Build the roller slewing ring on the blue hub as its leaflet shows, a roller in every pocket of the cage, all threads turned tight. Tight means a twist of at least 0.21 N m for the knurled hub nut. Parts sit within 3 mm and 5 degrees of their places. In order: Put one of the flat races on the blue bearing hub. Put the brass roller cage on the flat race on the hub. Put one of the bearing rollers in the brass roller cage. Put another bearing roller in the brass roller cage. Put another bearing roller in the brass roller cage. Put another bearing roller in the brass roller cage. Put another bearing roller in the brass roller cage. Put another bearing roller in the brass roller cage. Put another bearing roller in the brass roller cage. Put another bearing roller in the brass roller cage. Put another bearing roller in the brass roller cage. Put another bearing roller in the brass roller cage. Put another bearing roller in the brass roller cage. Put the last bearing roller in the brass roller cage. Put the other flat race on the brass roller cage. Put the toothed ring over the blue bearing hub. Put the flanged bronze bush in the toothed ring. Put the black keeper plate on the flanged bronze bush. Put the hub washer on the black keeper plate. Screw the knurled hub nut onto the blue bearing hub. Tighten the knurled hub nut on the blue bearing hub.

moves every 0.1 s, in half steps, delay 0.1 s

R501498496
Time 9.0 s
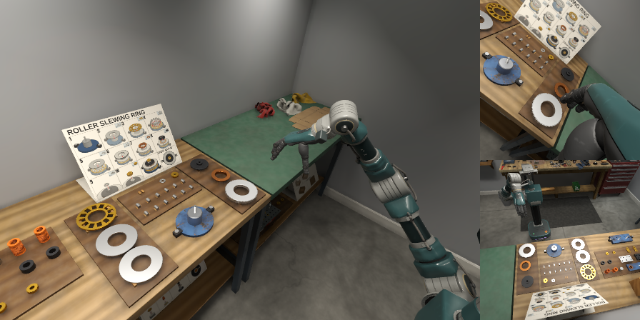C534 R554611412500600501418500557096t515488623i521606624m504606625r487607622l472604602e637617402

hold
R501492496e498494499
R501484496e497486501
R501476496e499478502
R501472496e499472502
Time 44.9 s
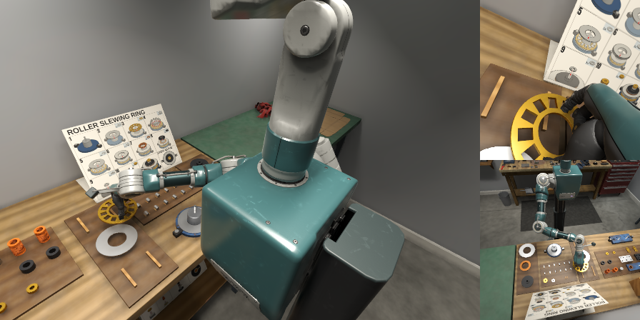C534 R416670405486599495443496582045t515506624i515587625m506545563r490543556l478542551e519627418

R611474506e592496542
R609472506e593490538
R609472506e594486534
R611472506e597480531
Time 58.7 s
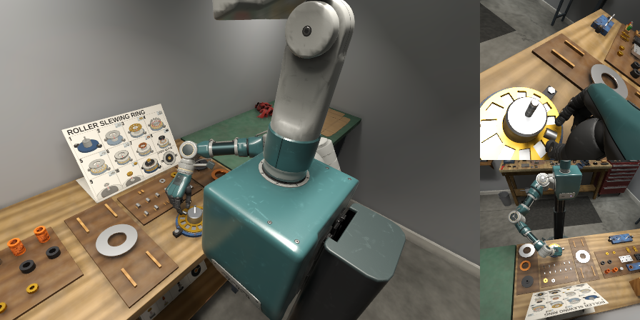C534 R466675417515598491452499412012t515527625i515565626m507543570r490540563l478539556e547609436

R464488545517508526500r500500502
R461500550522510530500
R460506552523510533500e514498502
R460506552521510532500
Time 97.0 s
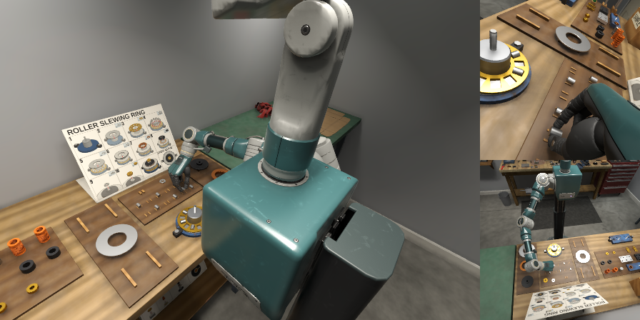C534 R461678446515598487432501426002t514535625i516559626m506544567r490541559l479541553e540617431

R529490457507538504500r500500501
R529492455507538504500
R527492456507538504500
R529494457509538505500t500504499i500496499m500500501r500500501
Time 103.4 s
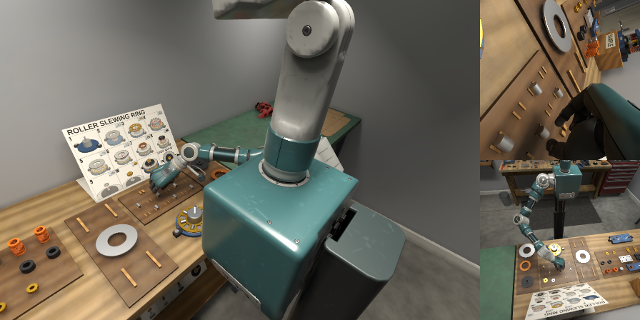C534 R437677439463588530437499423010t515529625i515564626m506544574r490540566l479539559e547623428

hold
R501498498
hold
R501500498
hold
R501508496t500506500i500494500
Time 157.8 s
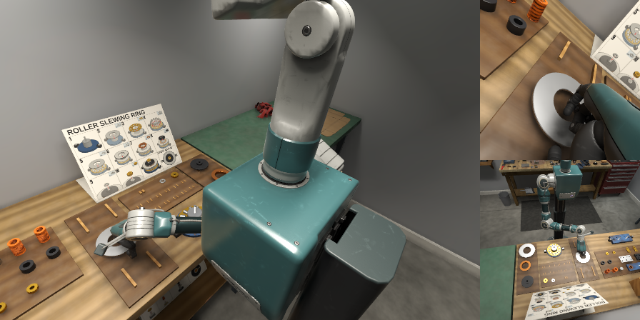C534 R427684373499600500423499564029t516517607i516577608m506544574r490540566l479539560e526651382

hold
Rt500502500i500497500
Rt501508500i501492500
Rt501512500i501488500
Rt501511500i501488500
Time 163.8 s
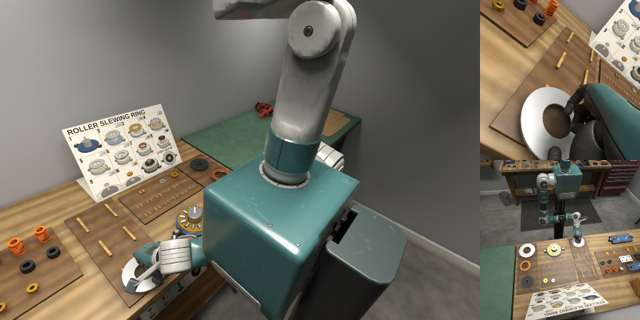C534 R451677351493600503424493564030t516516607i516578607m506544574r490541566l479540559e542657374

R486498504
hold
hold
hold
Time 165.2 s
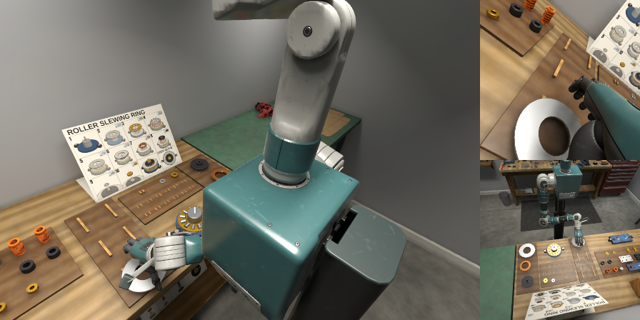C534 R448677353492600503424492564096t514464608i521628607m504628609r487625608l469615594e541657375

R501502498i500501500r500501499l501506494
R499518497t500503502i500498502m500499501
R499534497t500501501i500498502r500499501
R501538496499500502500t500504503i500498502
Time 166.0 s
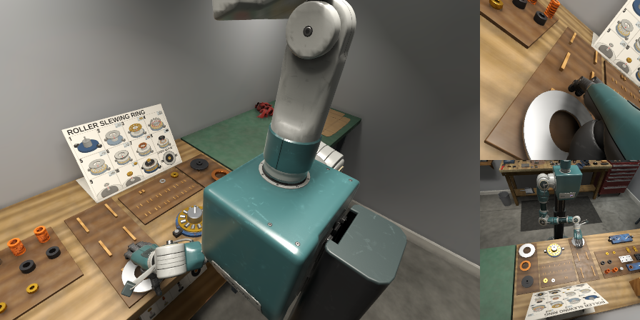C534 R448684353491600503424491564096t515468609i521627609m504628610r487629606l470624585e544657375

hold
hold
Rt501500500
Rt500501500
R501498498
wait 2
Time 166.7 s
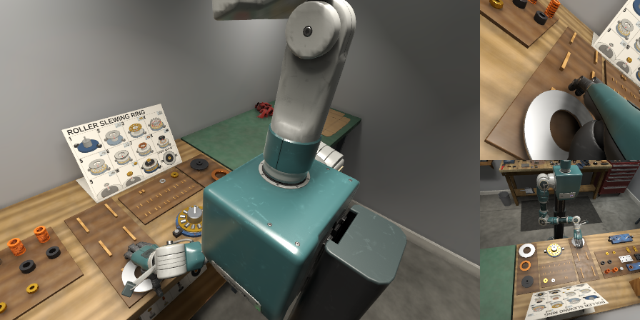C534 R448685353491600503424491564096t515465607i522628609m504629610r487629606l470624585e544657375

hold
Rt500504505i500495505m500494505r500495505l502495506
Rt500510509i500490509m500489509r500489509l502490510
Rt500511508i500488509m500488509r500488509l502489511
Rt500501501i500490507m500491506r500491507l500496504
Rt500502500i499498500m500500498r500498502
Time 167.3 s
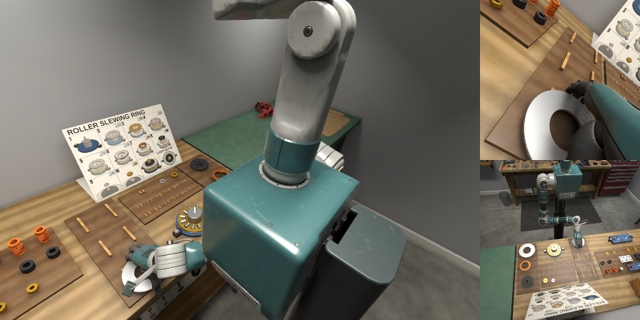C534 R448684353491600503424491564096t515471613i522620616m504621617r487619614l472612596e544657375

R501504496t500503501i499499499
Rt500510505i499496501m500499499r500497502l500497502
Rt500507504i500496502m500497502
Rt500503502i500495503
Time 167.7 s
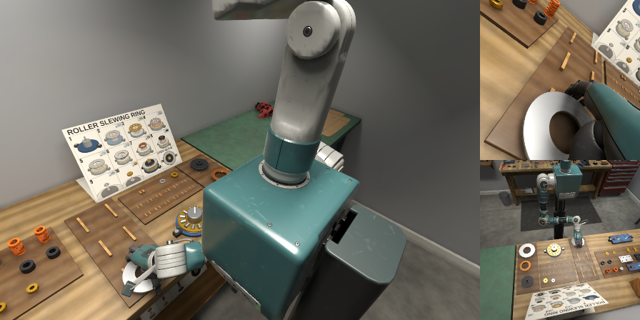C534 R448685353491600503424491564096t515475615i521618616m504620616r487617617l472612597e544657375

Rt500503501i500493503m500497502r500496501l500499501
Rt500505502i500493504m500497502r500496501l500499501
Rt499506503i500492504m500496502l500498502
Rt498505503i500491505
Rt498506502i500490504m500496501r501497501
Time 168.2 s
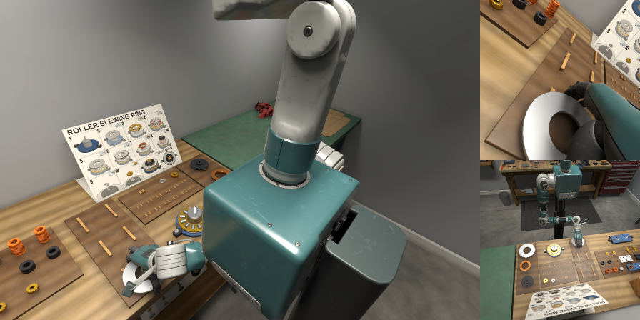C534 R448684353491600503424491564096t516478617i521617618m504618618r487615617l472610599e544657375

Rt498507502i500490504m500496501
hold
Rt498507503i500488505m500495502r500496501
hold
Rt499509503i500487505m500494502
R501500498t499511504
R501496498
R501490498t499513504i499486505
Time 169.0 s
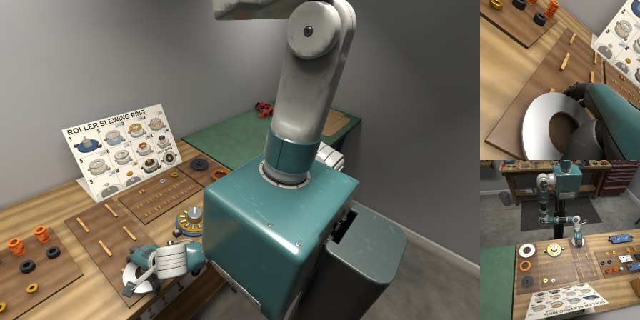C534 R448684353490599503424491564096t515479618i522616618m504617619r487614617l472609599e544657375

R499484497
R499482497t499515505i499485505m500494501
Rt499515505i499484505r501496502
Rt499516505m500493501
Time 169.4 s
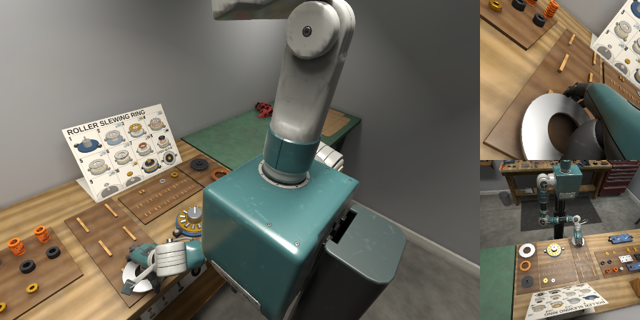C534 R448682353491600503424491564096t515479618i522615619m504617619r487614617l472609599e543657374

R501494498t499518505i499484505r501495502
Rt499519505i499483505r501494502
Rt499520506
R501492498t498520506i499481506m500492502r501493502
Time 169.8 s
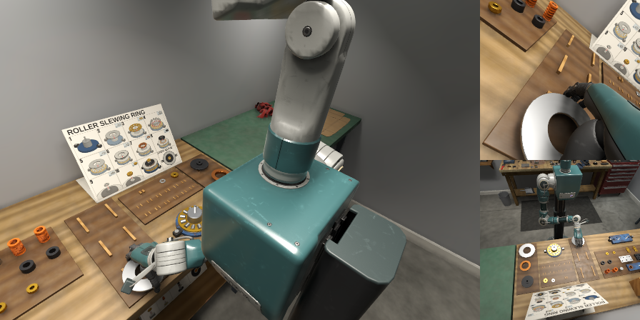C534 R448682353491600503424491564096t515479618i522615619m504616619r487614618l472609599e543657374

R501480498t498521506
R502462501t498523507i499480506e486498506
R503442505502500501500e480496508
R513436525t498526507i499479506e493494521
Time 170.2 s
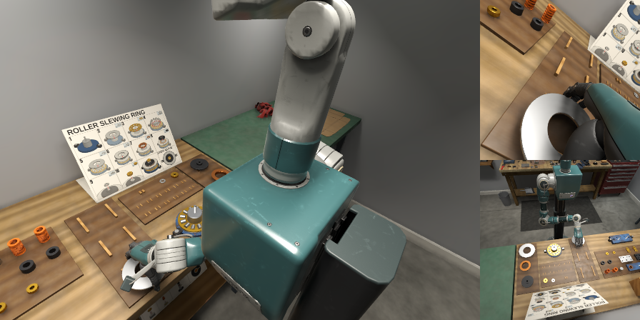C534 R449677353491600503424491564096t515478618i522615619m504616619r487613618l472609599e541657375

R527446553e519492540
R541462576499498502500e543490556
R546468586e555486564
R548470587501500503500e559480565
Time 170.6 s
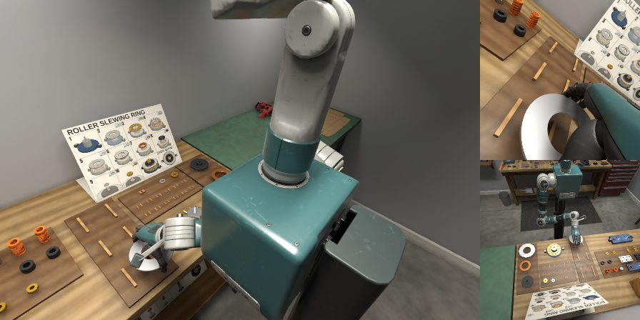C534 R454667365490599503424490564096t514478618i522614619m504616619r487613618l472609599e548654385

R546470586501500503500e561474564
R544476586501500503500e568470564
R545482588499500502500e572462563
R545488588e577456560
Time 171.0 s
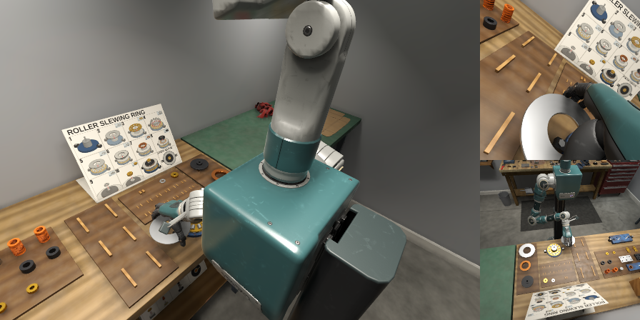C534 R464662384488599503424489564096t514478618i522614619m504616619r487613618l472609599e562648398

R547492591t499526507m500492501r502493503e578448557
R544498586e578442552
R540502578
R530516558t499525507i499479506r501490503
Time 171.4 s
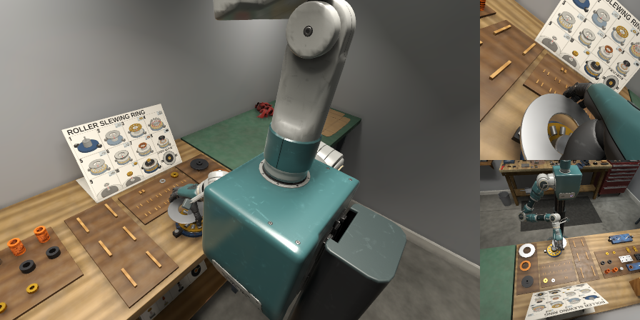C534 R474662402488599502424489564096t515478618i522614619m504616619r487613618l472609599e578637409

R517536531
R507548511
R502548501
R501536496
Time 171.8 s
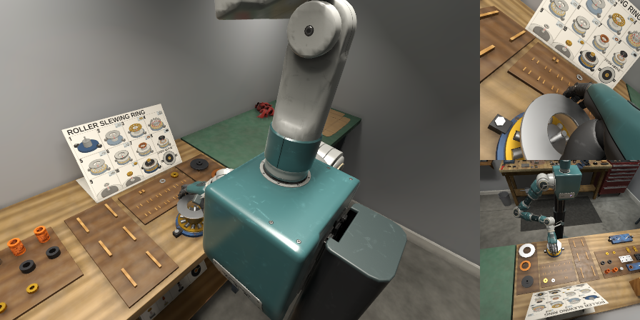C534 R477669409488599502424489564096t515478618i522614619m504616619r487612619l472609599e583635408

R501516496
hold
hold
hold
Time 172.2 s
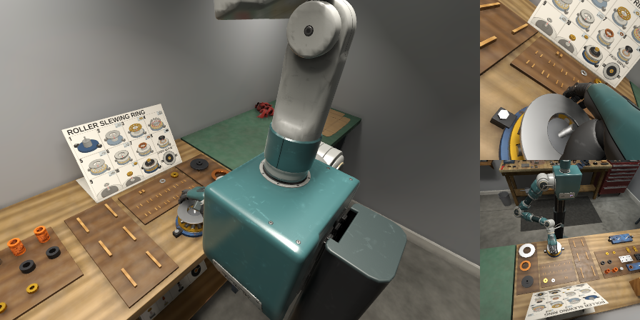C534 R477673409488599502424489564096t515478618i522614619m504616619r487612619l472609599e584635407

R499506497
R499518497
R501526496
R501526496t498524506i498478505
R501524496
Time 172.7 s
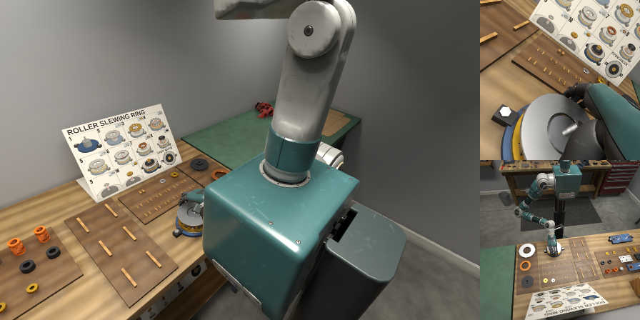C534 R477678409488599502424489564096t515478618i522614619m504616619r487612619l472609599e584636405

R501520498
R501512498
hold
hold
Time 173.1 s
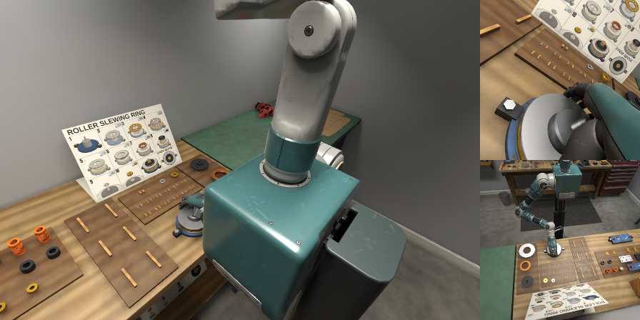C534 R477681409488599502424489564096t515478618i521614619m504616619r487612619l472609599e585637404

hold
Rt496523506i499477506m501493501r502490503
hold
R501500498t501519506i499483505m501494501r502492503
R501500498499500502500t498506502i499495502m500498500r500497501
Rt500499500i500501500m499500500r500501500
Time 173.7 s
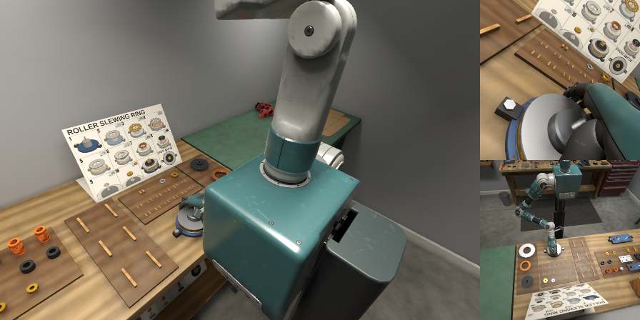C534 R477681409488599502424489564096t516478618i522614619m504616619r487613619l472609599e585637404

Rt501498499i500501499m500501499r500501499l500501499
Rt499498499i500501499m500502499r500501499l500502498
Rt499498498i500501498m500502498r500502498l500504497
Rt498495496i500505495m500506495r501503497l501504497
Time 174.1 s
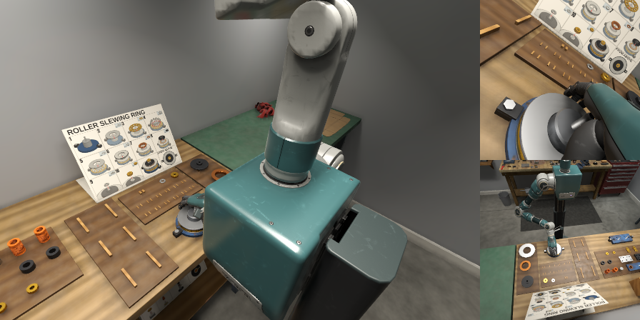C534 R477681409487599502424489564096t517475616i522617617m504618618r487615617l472608600e585637404

Rt499492494i499509493m500507494r501509492l499513489
Rt497494494m500505496r501509493
Rt498496495i500503498r500508494
Rl499504496
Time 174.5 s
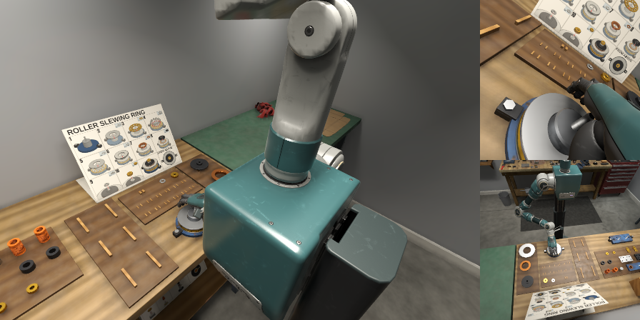C534 R477681409487599502424489564096t515467610i521626610m504625612r488624610l471619591e585637404

Ri500499501r500501499
R499498497
R499484497t499501501
R499466497e497490516
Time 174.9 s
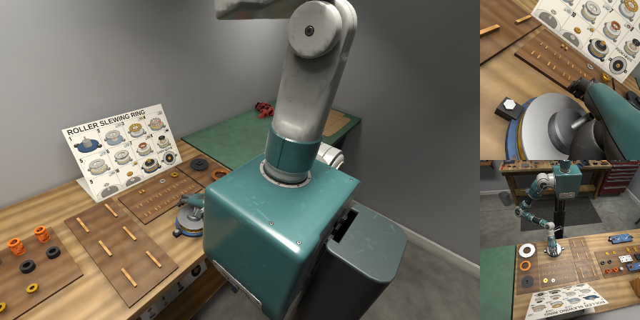C534 R477681409487599502424489564096t514465607i521625611m504625612r487626608l471621588e585637404

R501446498t500502502e495484523
R501438498t501501502
R499444497t501502502
R499460496t501501502
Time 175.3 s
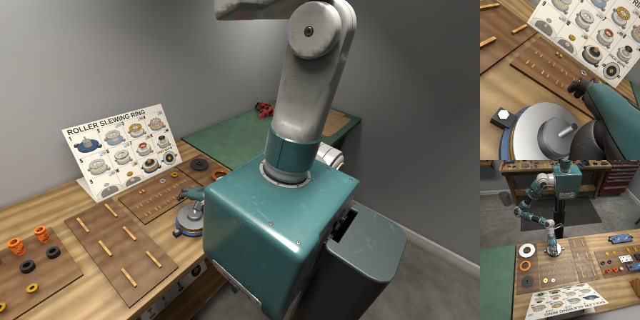C534 R477670409487599502424489564096t514467610i521625611m504625612r487626608l471621588e584634408

R499478496
hold
R501498498
hold
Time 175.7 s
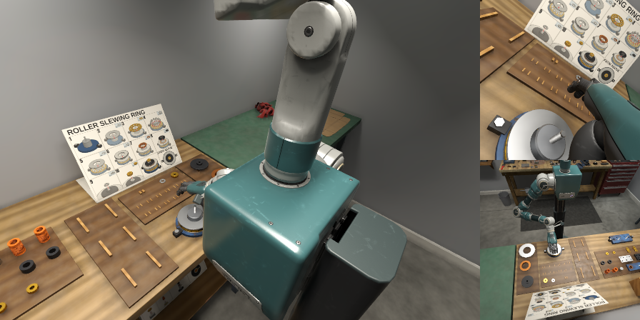C534 R477667409487599502424489564096t515468611i521625611m504625612r487626608l471621588e583634409

hold
Rt500502501i500498502m500499501
Rt501507506i500492508m500495505r500497503l500499501
Rt502513509i500488510m500492508r500491507l500495506
Rt500517510i500486509m500488509r500488510l501489510
Rt501513506i500487506m500489507r500485510l501486512
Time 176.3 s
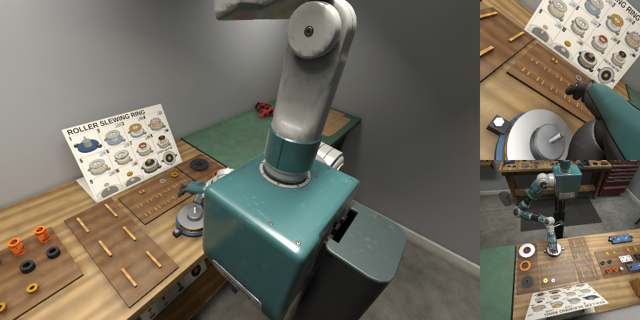C534 R477667409487599502424489564096t516477618i521617619m504619618r487620613l470619591e583634409

Rt499508503m500489505r500490506
Ri500496502m500493503r500493503l500494504
Rr500497501
hold
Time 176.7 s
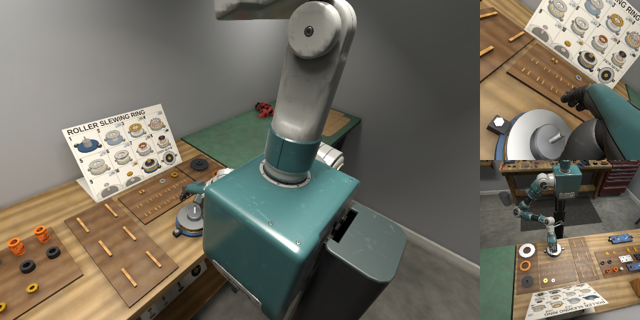C534 R477667409487599502424489564096t515488623i521607624m504607625r488608621l472605602e583634409

hold
hold
hold
R513502517501500498500t500506501i500495501m500498500r500498500l500499500
R529504541501500496500t500513501i500490501m500492500r500492500l500495503
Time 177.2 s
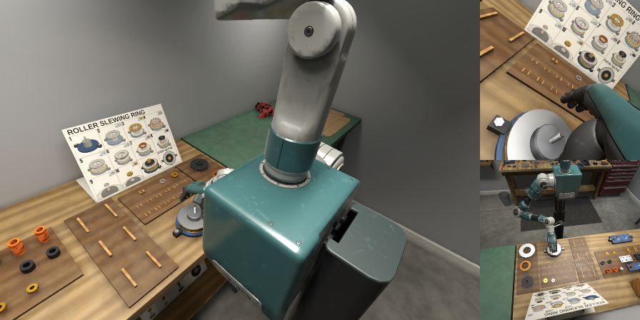C534 R477667409487599502424489564096t515488623i521606624m504606625r488607621l472604602e584633410

R544504565499500496500t500517501i500485501m500487500r500487500l501492504
R553506578499500496500t500515500i500488500m500487500r500487500
R557508583499500496500t500514500i500488500m500487500r500487500l501494503
R555506583500500494500t500506500i500489500m500488500r500487500l500494503e548406534
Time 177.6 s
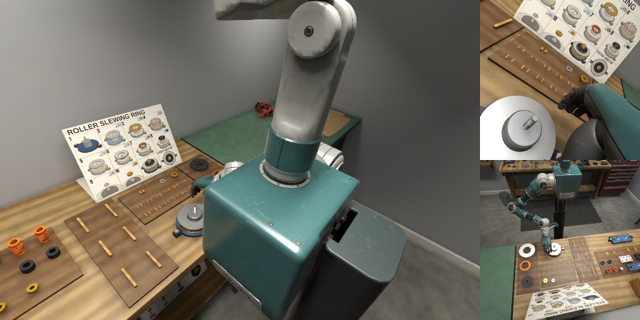C534 R487668424490600502423492564070t515506624i521590625m504593625r488593621l473596606e595618416

R555506583500500494500t500505500i500495500m500489500r500494500l500489503
R555506585500500494500i500496500m500495500r500495500l500490502
R557506583499502496500t500503500m500500501r500497500l500493500
R557506583499502496500t501513500i500492500m500498500
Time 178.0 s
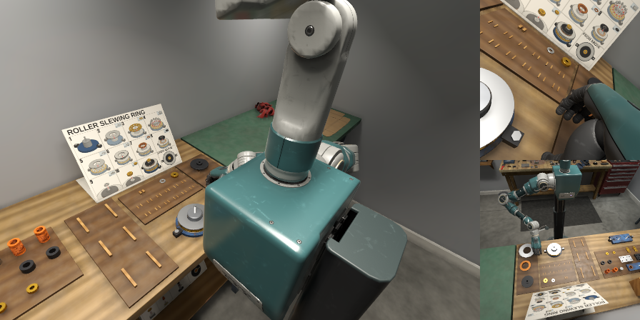C534 R499670441495600501423495564054t515512624i521582625m504582625r488583621l473585610e602600421

R557506583498500493500t500503500i500498500m500499500l500499500
R552508580500500494500t500498501i500501500m500498500
R539516556t499494500
R522524528501500498500
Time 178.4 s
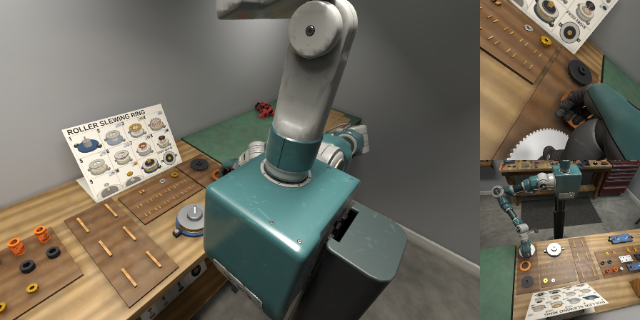C534 R510672459499600500423499564049t515516624i521579625m504581625r488581621l473583609e603589424

R510516509
hold
hold
R499500496
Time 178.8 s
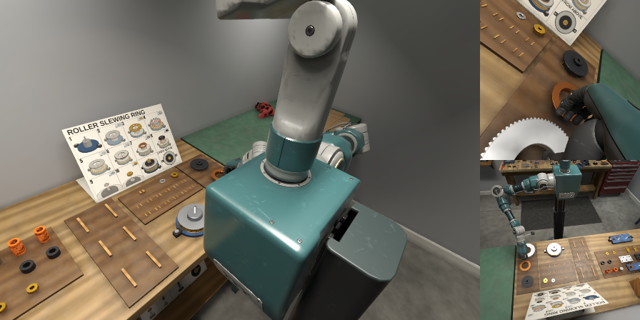C534 R512675461499600500423499564052t515514624i521580625m504580626r488581621l473583609e603590424

R499502496
R502510494500502500500
R502520494
R502524494
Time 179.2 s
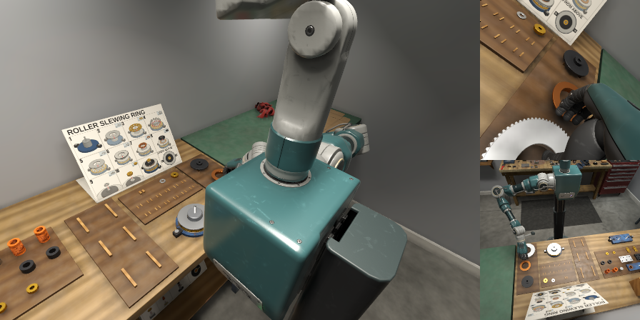C534 R512676461499600500424499565052t515514624i521580625m504580626r488581621l473583609e603592423

R501522496
R501512496
hold
hold
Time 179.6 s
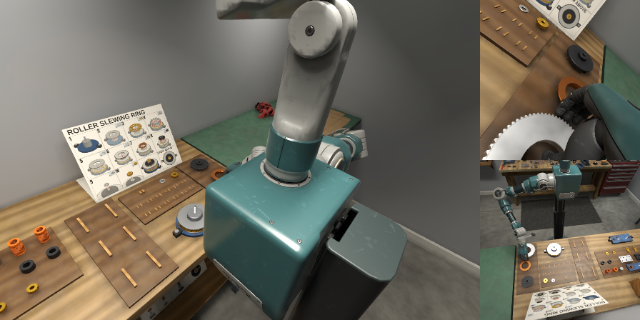C534 R513680461499600500424499565052t515514624i521580625m504580626r488581621l473583609e603595422

hold
Rt500506500i500494500m500494500r500494500l500495500
Rt500512500i500489500m500488500r500489500l500490500
Rt500512500i500488500m500488500r500488500l500489500
Rt500511500i500489500r500489500l500489500
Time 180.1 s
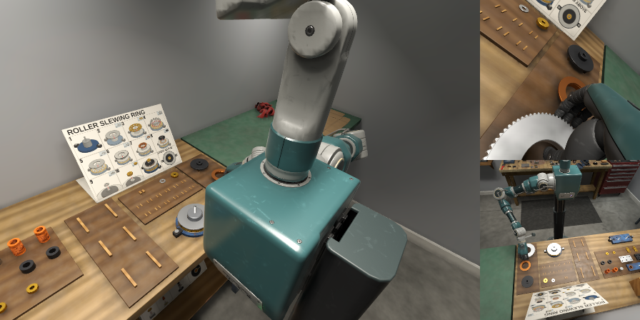C534 R512680461499600500424499565034t515523624i521572626m504572626r488572621l473574609e603595422

Rt501500500i500499500m500499499r500496500l500495500
Rt502514496i500494498m500497498
Rt503528490i500487495m500494496r500497499
Rt503533487i500483494m500491496r500495499
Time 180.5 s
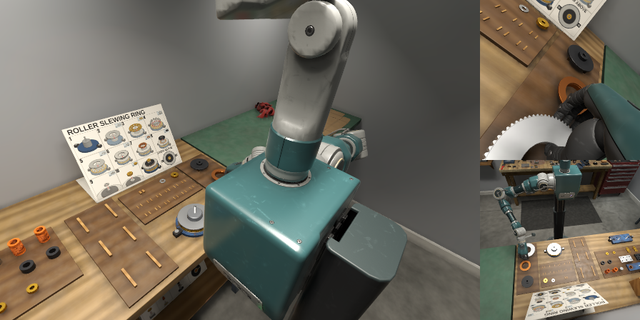C534 R513680461499600500424499565031t515525624i521570625m504571625r488568622l472569609e603595422

hold
R499498497t503532488i499479494m501488497l500497500
Rr501495499
hold
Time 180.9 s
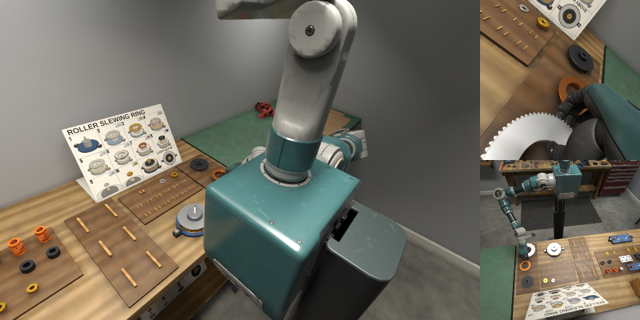C534 R513680461499600500424499565029t516526624i521570625m504570625r487566622l472567609e603595422

hold
hold
hold
hold
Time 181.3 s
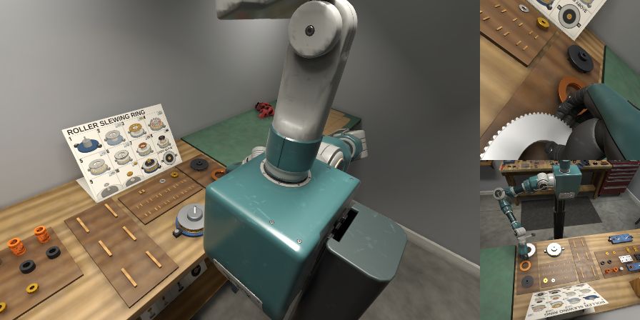C534 R512680461499600500424499565029t516526624i521570625m504570625r488566622l472566609e603595422

R501486496
R497470495
R488450486
R473440472t501534486m500490497r500496499
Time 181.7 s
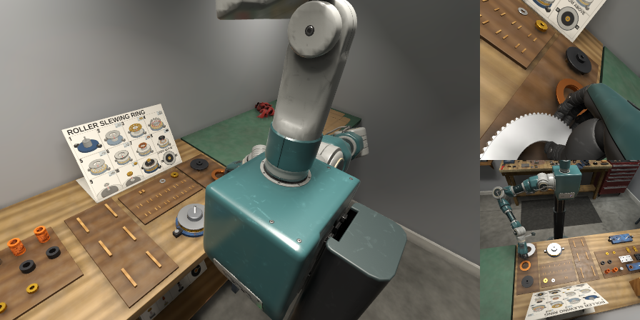C534 R512676460499600500424499565030t516525624i521569625m504569625r488565621l472566609e603591423

R453444451501500498500
R433456434
R423464427
R421466426
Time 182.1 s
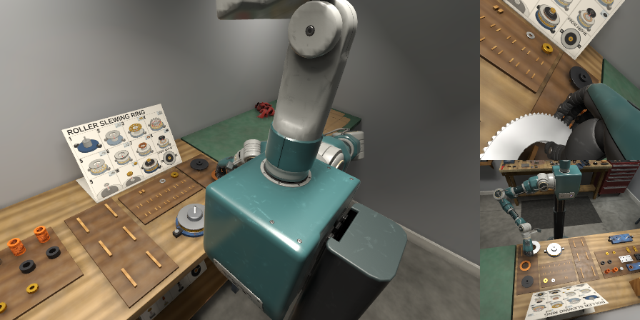C534 R499666449499600501424499565029t516525624i521569625m504569625r488565621l472566609e599601423

R423468425
R423468425
R423468425
R423468425
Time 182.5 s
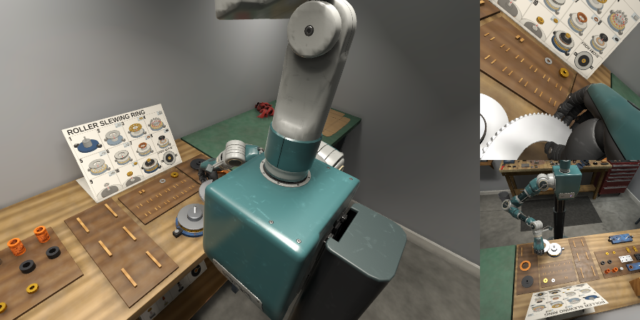C534 R483660434499600501424499565029t516525624i521569625m504569625r488565621l472566609e586619422

R425470426
R428478431e409550496
R446510447498498499500
R469542467
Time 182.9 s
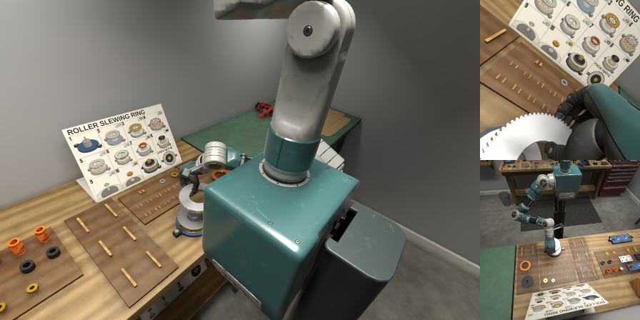C534 R468657421499600501423499564029t516525624i521569625m504569625r488565621l472566609e567630420

R490560484498500499500
R498554493
R501532496
hold
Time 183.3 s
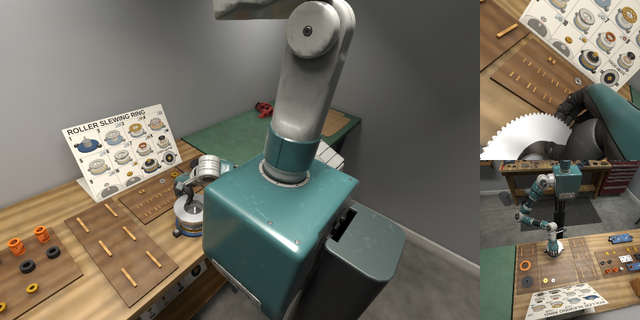C534 R467668419499600500423499564029t516525624i521569625m504569625r488565621l472566609e568634416

R499498497t500534486i499481494r500495498
hold
R501498498499500497500
R501502503496500492500
